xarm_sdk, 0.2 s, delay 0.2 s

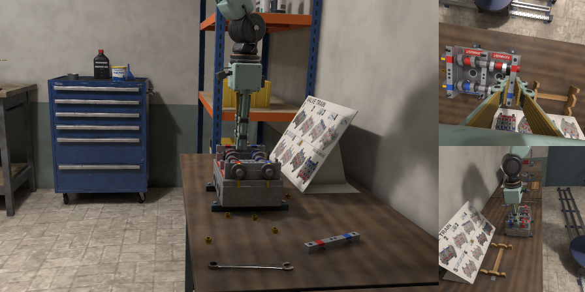R 312 -767 155, 0 0 -100, 100 1 0, 15. Base. Camera -879 -543 427, 96 -13 -23, -12 -99 3
arm.set_servo_cartesian([311.8, -767.1, 155.4, -179.9, -0.1, 90.5])
arm.set_gripper_position(73)
base.move(0.0, 0.0, 0.0)

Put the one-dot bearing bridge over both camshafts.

arm.set_servo_cartesian([311.8, -767.3, 150.5, -180.0, 0.0, 90.5])
arm.set_gripper_position(2)
base.move(0.0, -0.1, 0.0)
